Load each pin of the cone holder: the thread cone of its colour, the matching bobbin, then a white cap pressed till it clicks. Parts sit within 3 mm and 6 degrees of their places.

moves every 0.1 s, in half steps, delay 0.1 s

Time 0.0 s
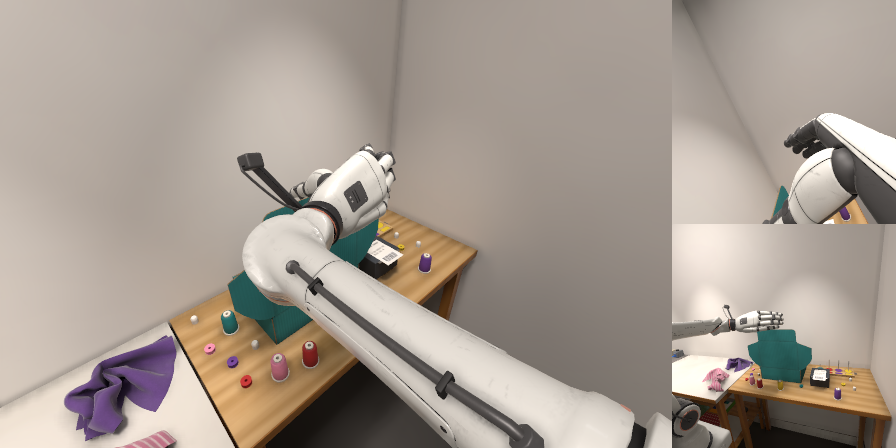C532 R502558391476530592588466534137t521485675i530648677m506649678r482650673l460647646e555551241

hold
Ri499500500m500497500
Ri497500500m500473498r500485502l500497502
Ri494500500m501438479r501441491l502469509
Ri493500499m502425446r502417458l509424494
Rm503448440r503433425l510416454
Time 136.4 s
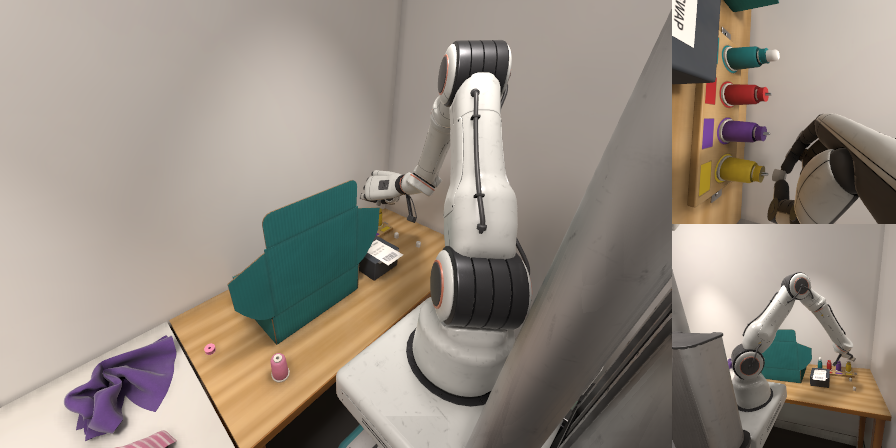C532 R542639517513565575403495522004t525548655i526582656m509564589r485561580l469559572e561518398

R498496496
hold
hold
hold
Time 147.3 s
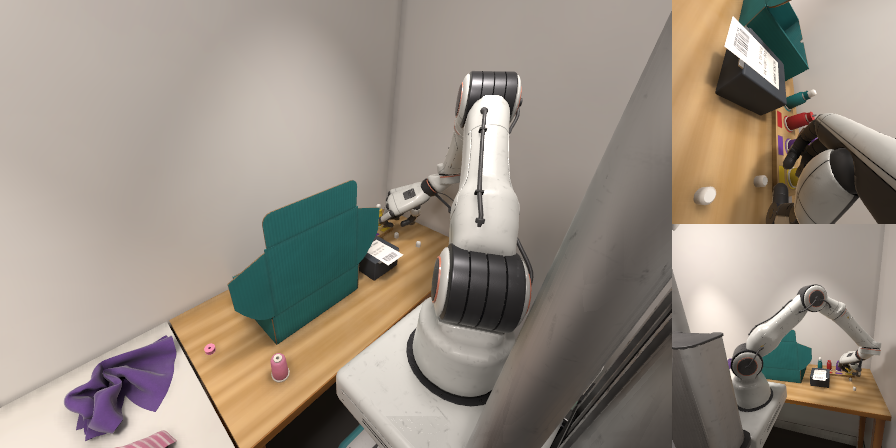C532 R558659499493591541401500484012t525543655i525591656m509561606r486557594l470555585e575532408

hold
hold
hold
R502508501
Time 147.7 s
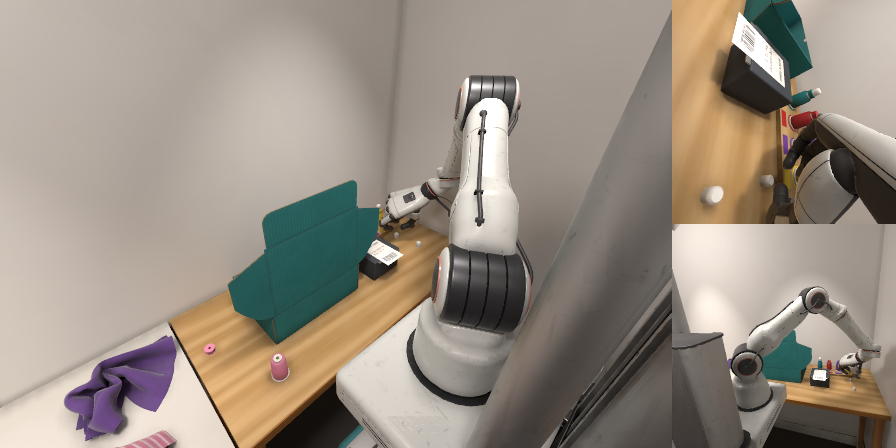C532 R558661499493591540401500484012t525543655i525591656m509561606r486557594l470555585e574532408

R503522502
R502528501
R500524500
R499518497
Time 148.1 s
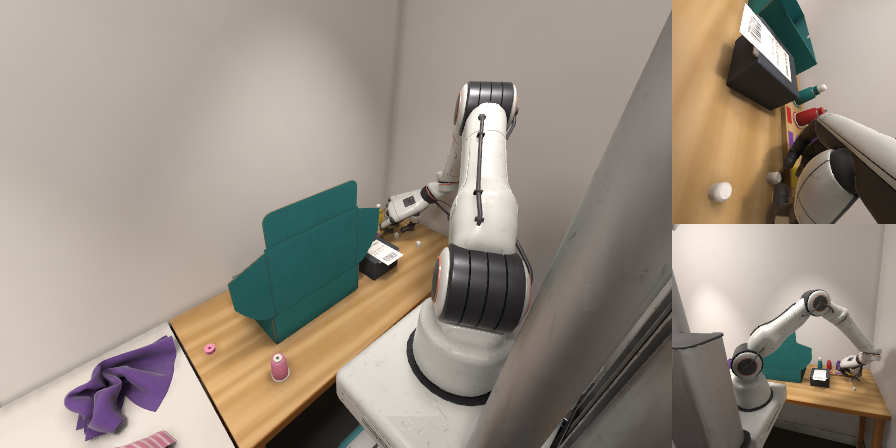C532 R559665500493591540401500484012t525543655i525591656m509561606r486557594l470555585e575535410

R499512497
hold
R499500497
hold
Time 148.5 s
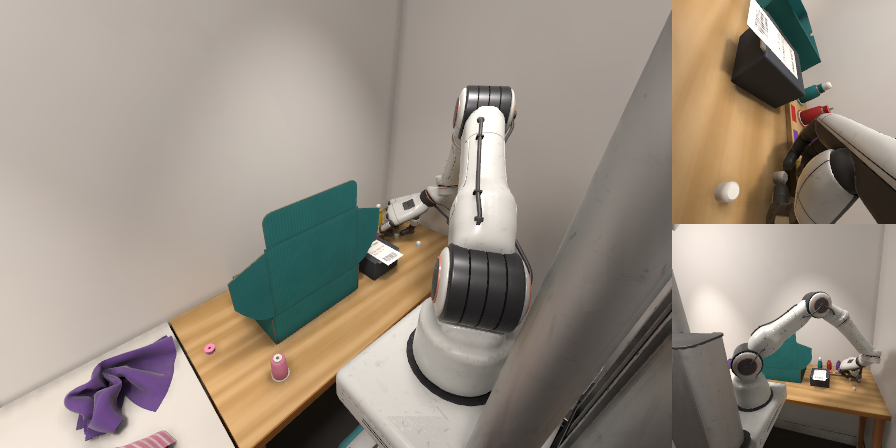C532 R559668500493591540401500484012t525543655i525591656m509561606r486557594l470555585e575537412

hold
Rt500505500i500495500
R501500498
Ri500495500
Rt500502500i501495500
Rt500502500i501495500
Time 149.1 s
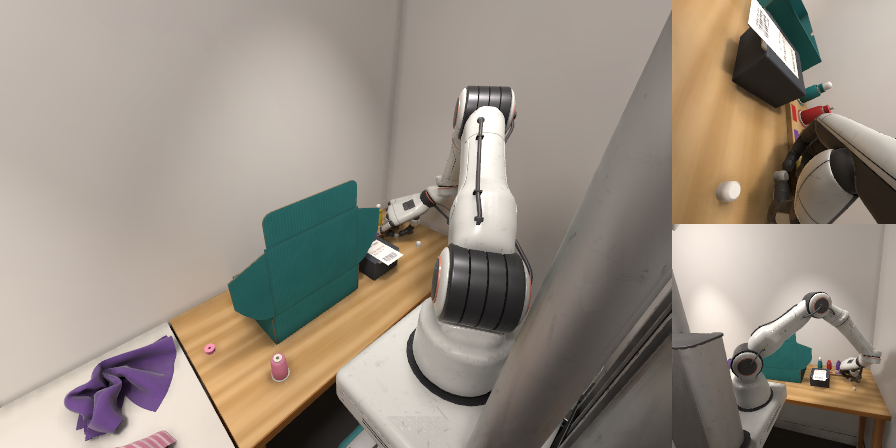C532 R559668500493591540401500484005t525547655i525586657m509561606r486557594l470555585e576537412

Rt500498500i500499500
Rt500500499i500499499m500500499r500500499l500500499
R499496497t500503498i500497498m500500496r500500496l501501497
R498488499t501506497i501495497m500499495l501501496
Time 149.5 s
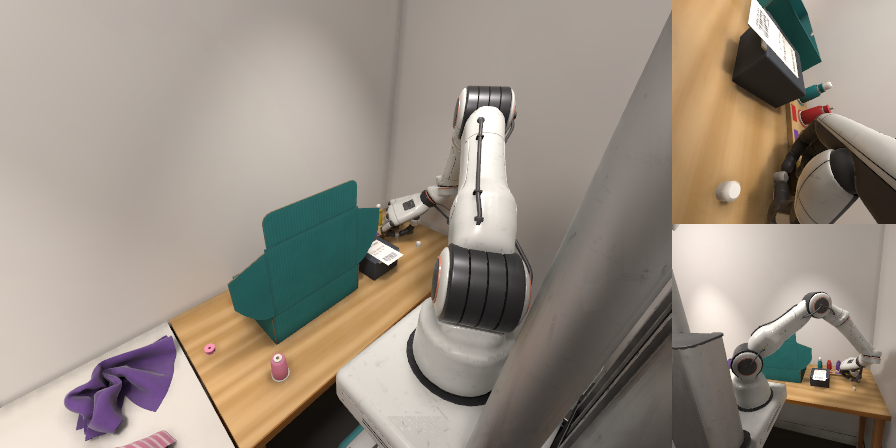C532 R559668500493591540401500484005t525546655i526584657m509561605r486557593l470555584e576537412

R498476499m500500495r500500496l501501496
R495460497500502500500t501506498i501495498m500500495r500500496l501501496
R492444497500506500500m500500495r499500496
R480428502500514500500m500500496r499501496l500501497
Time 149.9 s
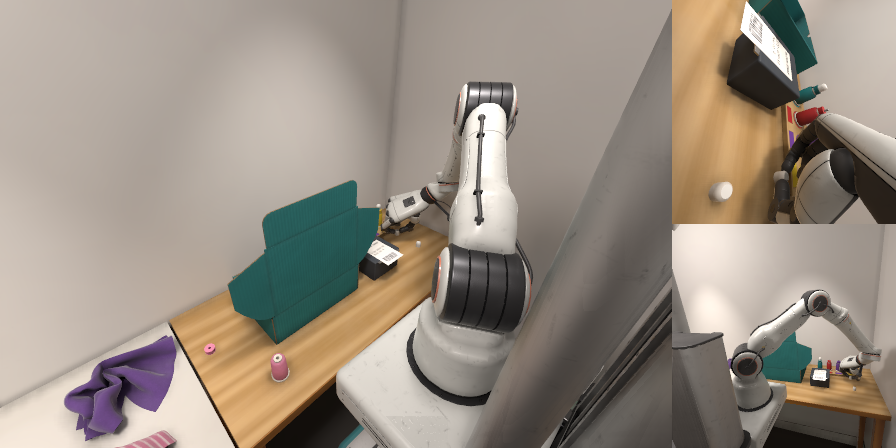C532 R559664500494591540401500485003t525548654i526583656m509561599r486557588l470557579e575534410

R465420504499520502500t500505498m500500496r500501496l500500497
R448420508499526502500m500500496r500501496l500501497
R437426510501530503500m500501496r500501496l500501497
R432438512501532503500
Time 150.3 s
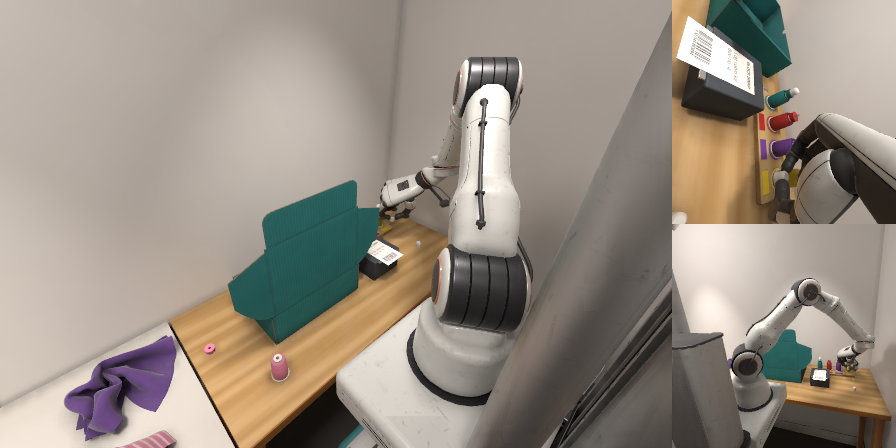C532 R552648501499591541400499499002t525549654i526583656m509561593r486558583l470558575e569522402

R430452510501532503500m500502498r499502498l500501498
R435468509502532504500
R441482508502530504500
R456498506501524503500
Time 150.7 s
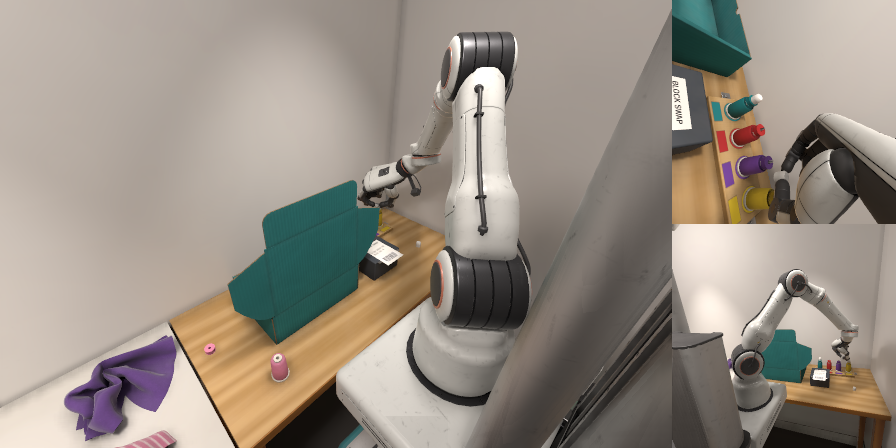C532 R537637504507591540403497524004t525549654i526583656m509564590r486560580l469559573e560514394

R469508504502518501500
R486516500502510501500
R496518500
R501512498502500501500
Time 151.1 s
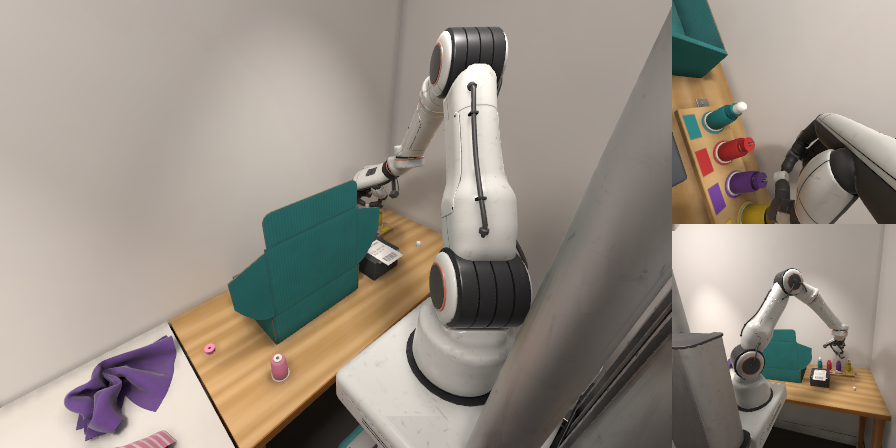C532 R530639505512591539407496538004t525549654i526583656m509564590r485560580l469559572e556513393

hold
hold
R501504498t501507498i501493497r500501500
R501512498t502512495i502488494m500500501r500501501l501499501
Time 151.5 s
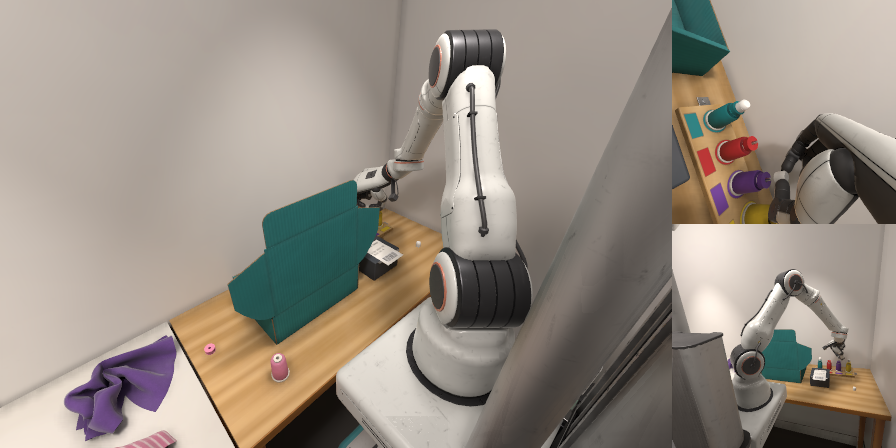C532 R530640505511591539407495538004t525549654i526583656m509564590r485560580l469559572e556514394

R501514498t503516493i503485492r500501500
R501512498m500500499
R502512497t502516493i503485492l500501499
R502516497
